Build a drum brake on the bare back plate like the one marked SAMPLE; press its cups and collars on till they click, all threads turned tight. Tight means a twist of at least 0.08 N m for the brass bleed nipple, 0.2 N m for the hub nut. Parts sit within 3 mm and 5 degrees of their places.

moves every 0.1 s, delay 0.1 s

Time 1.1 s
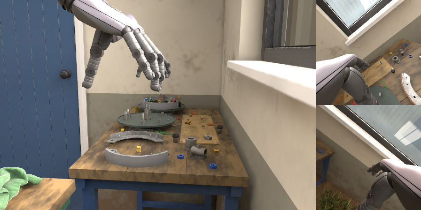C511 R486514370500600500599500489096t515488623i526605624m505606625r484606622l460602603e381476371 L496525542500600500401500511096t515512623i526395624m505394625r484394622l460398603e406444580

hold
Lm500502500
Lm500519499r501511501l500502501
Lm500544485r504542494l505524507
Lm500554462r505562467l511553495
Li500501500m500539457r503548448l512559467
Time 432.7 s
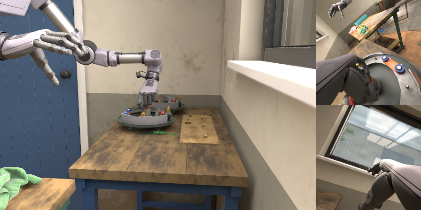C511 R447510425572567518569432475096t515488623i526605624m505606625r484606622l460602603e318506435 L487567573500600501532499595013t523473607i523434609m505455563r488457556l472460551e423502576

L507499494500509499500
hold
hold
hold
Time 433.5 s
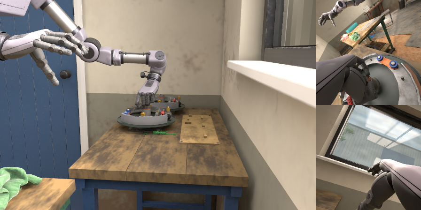C511 R447510425572567518569432475096t515488623i526605624m505606625r484606622l460602603e318506435 L486568573499600501550499587009t522469607i522437608m505455563r488457556l472460551e428500572

L508498491499514499500
L507498492499514499500
L507498492500514499500t495482493i499517492
L508498490500513499500
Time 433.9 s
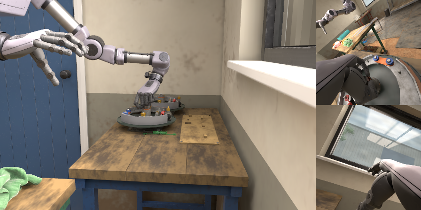C511 R447510425572567519569432475096t515488623i526605624m505606625r484606622l460602603e318506435 L486568574499600501565499576004t523467606i522440606m505455563r488457556l472460551e432497569

L509498489499509499500t496484493i499514494
hold
L509498489t496485492i499514492
Lt496484492i499515492
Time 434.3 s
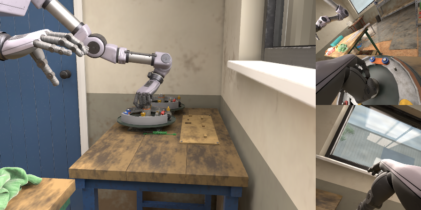C511 R447510425572567519569432475096t515488623i526605624m505606625r484606622l460602603e318506435 L485568574499600501573500569000t523463607i522442607m505455563r488457556l472460551e434496567

hold
L503500496500500500500t496484491i499516491
hold
Lt497486493i499513493
L504499494
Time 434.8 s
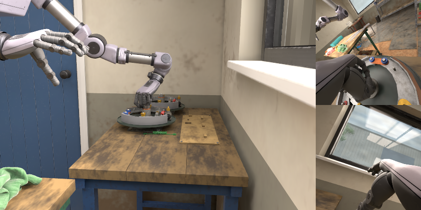C511 R448510425572567518569432475096t515488623i526605624m505606625r484606622l460602603e318506434 L485568575499600502573500569000t522458605i521448606m505455563r488457556l472460551e434496568

L501500498
Lt497485491i499514491
hold
Li499513491
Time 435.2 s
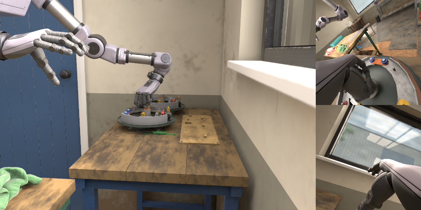C511 R448510424572567518569432475096t515488623i526605624m505606625r484606622l460602603e318506434 L485568575499600501573500569000t521458606i521448607m505455563r488457556l472460551e433497568

L500500499t498486491
Li499512491
Lt498487491
Lt499488491i499511491
hold
Lt498491493i499508493m500500501
Lt497504499i501495499m500501504r500501503l500501503
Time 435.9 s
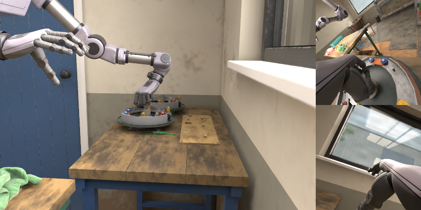C511 R448510424572567518569432475096t515488623i526605624m505606625r484606622l460602603e318506434 L485568575499600501573500569000t520458606i521449606m505455563r488457556l472460551e433497569

Lt496521502i502479503m500499507r500503507l500501505
Lt496527504i503473505m500501509r500501506l501502507
Lt497524504i502480503m500501508r500501506l500502506
Lt499513501i501493501m500501505
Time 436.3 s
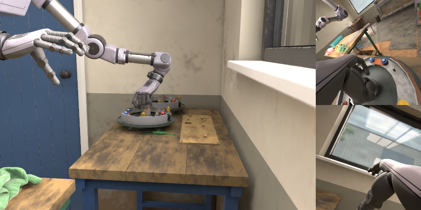C511 R448510424572567518569432475096t515488623i526605624m505606625r484606622l460602603e318506434 L485567575499600501573500569024t516480608i523426610m505456570r489459563l473462557e433497569

Lt500502500
Lt500498500i500501500m500499504r500500501
Lt500497500i500501500m500499505
Li500502500
Lt500498500m500499506
hold
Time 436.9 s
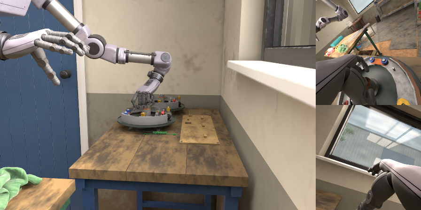C511 R448510425572567518569432475096t515488623i526605624m505606625r484606622l460602603e318506434 L485567575500600501573500569028t515484609i524424610m505457572r489460566l473463559e433497569

hold
Lm500499505
Lt500499500i500501500
Lm500498506
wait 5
Lm500499504
hold
Lm500500504
hold
hold
L503496493500500499500t500496500i500504500m500500501
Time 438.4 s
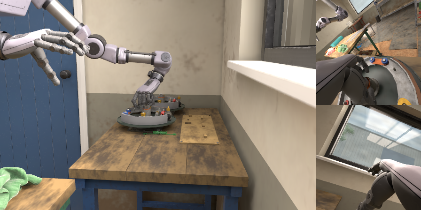C511 R448510424572567518569432475096t515488623i526605624m505606625r484606622l460602603e318506434 L486567575500600501573500569026t515482609i523425610m505457574r489460566l473463559e433497569

L508489487500498499500t500493498i499507497m500500499r500500499l500500499
L508487487500491500500t501483495i499515493m500501497r500500497l500500498
L505490494500484500500t502477492i498520490m500500497l500500497
L502494499500478500500t500505502i500495503m500500501r500500501l500500501
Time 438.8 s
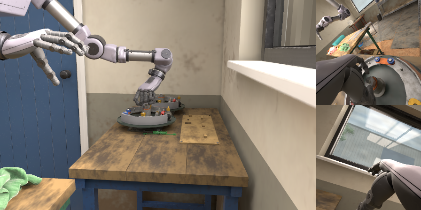C511 R448510424572567518569432475096t515488623i526605624m505606625r484606622l460602603e318506434 L488562571500600501567499574007t516469606i522438605m505457573r489460564l473463558e431498569

L502497498500474500500
L504497497499472500500
L503498497499471500500r500500501
L503499498500471500500
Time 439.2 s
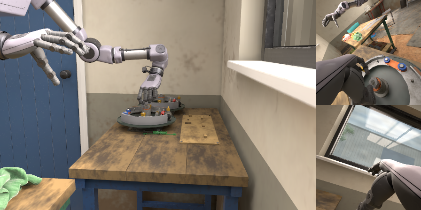C511 R448510424572567518569432475096t515488623i526605624m505606625r484606622l460602603e318506434 L490561570500600501535499594019t516477609i523430610m505457574r489460566l473463559e423502576

L503501498500471499500
L504501497499471499500
L503501498499473499500
L502501498499483499500
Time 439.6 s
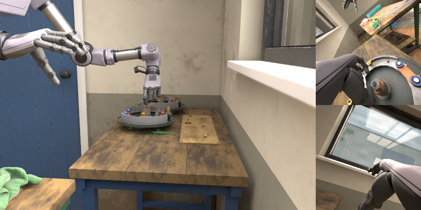C511 R448510424572567518569432475096t515488623i526605624m505606625r484606622l460602603e318506434 L491561569500600501494499600020t515478609i523429610m505457574r489460566l473463559e413506581

hold
L501500500500499500500
hold
hold
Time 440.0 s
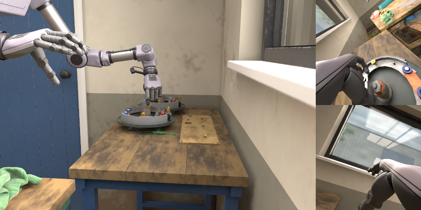C511 R448510424572567518569432475096t515488623i526605624m505606625r484606622l460602603e318506434 L491561568500600500484500599020t515478609i523429610m505457574r489460566l473463559e411507582

L496501506
L493502511500499500500
L493505511
L495508507
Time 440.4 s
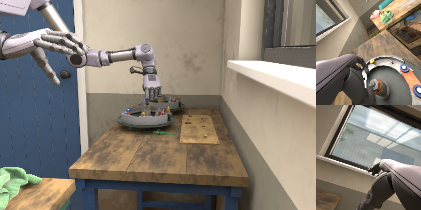C511 R448510424572567518569432475096t515488623i526605624m505606625r484606622l460602603e318506434 L490561571500600501483499599020t515478609i523429610m505457574r489460566l473463559e409507585

L498511502
L499511501
L500507500
hold
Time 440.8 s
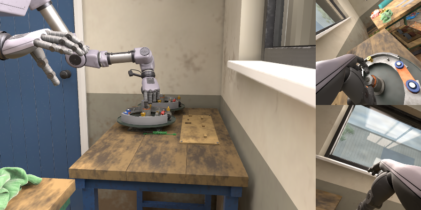C511 R448510424572567518569432475096t515488623i526605624m505606625r484606622l460602603e318506434 L489566572500600500483500599020t515478609i523429610m505457574r489460566l473463559e409507584

hold
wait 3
L500500499
hold
hold
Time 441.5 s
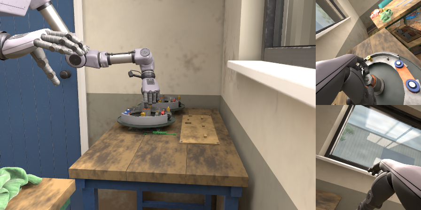C511 R448510424572567518569432475096t515488623i526605624m505606625r484606622l460602603e318506434 L489566572500600501483500599020t515478609i523429610m505457574r489460566l473463559e409507584

hold
Lt500496500i500503500
L501500500t500494500i500505500
Li500505500
Lt500498500i500505500
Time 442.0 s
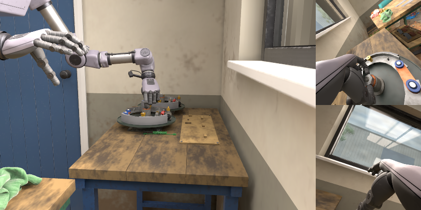C511 R448510424572567518569432475096t515488623i526605624m505606625r484606622l460602603e318506434 L489566572500600501483499599014t516474609i523434610m505457574r489460566l473463559e410507584

Lt500504500i500505500
L500501500t500503499i500501500
Lt501495497i500506496m500500498r500500499l500500499
Lt501485495i499512493m500500497r500500497l500500497
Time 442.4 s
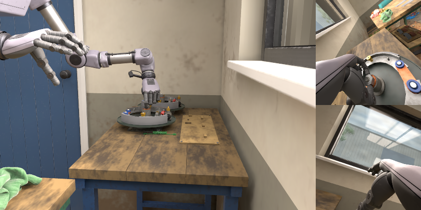C511 R448510424572567518569432475096t515488623i526605624m505606625r484606622l460602603e318506434 L489566572500600500483500599013t516475608i522437609m505457574r489460566l473463559e410507584

Lt502481493i499517490m500500497
L500499501m500500497r500500497l500500497
Lt502482493i498519490m500500497r500500497
Lm500500497r500500497l500500498
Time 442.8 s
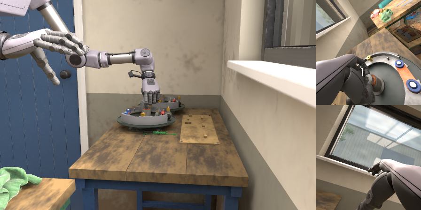C511 R448510424572567518569432475096t515488623i526605624m505606625r484606622l460602603e318506434 L489566572500600500483500599010t515472608i522437609m505457570r489460562l473463555e410507584

Lm500500497r500500497l500500498
Lm500500497r500499497l500499498
hold
Li499519488m500500497r500499498l500499498
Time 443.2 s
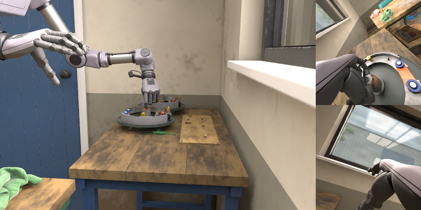C511 R448510424572567518569432475096t515488623i526605624m505606625r484606622l460602603e318506434 L489566572500600500483500599010t515472608i522437610m505457566r488459558l473462553e410507584

L500500501500502500500
L500500501500506500500
L500500500500510500500m500499499r500499499l500499499
L500500500500512500500
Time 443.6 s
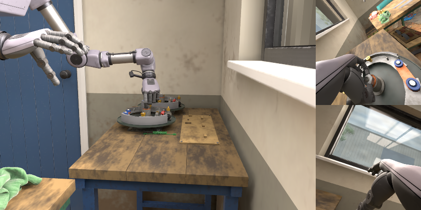C511 R448510424572567518569432475096t515488623i526605624m505606625r484606622l460602603e318506434 L489566572500600500490500600011t516472608i522437610m505456564r488458557l473461551e412506583

L499500500500509500500
hold
hold
L500500501500497501500t501486494i499515492l500499500
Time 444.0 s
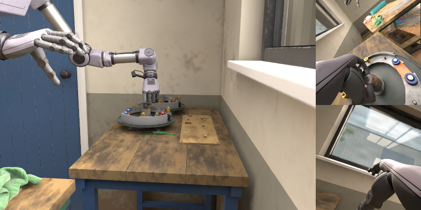C511 R448510424572567518569432475096t515488623i526605624m505606625r484606622l460602603e318506435 L489566572501600500497500600011t517473608i522437610m505456563r488458556l472460551e414506582

L500500501500493500500t500495499i500505498l500499500
L500500501500494500500t500501500i500499500l500501500
Ll500501500
Lt500502500
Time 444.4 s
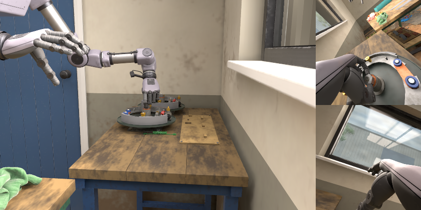C511 R448510424572567518569432475096t515488623i526605624m505606625r484606622l460602603e318506434 L489566572500600500490500600013t517473608i522436610m505456563r488458556l472461551e412506583

L499500500500500500500i500500499
Lt500503500i500498500
Lt500505500i501493500m500501503r500501503l500501502
Li501493500m500500506r500501505l500501504
